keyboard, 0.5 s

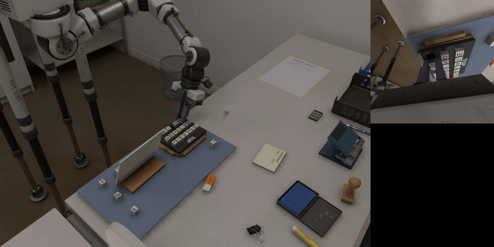R -12 690 824, -25 93 -29, 75 0 -66, 15. Camera 1494, 0 65 76, 100 -1 0

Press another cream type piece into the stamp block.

> z15
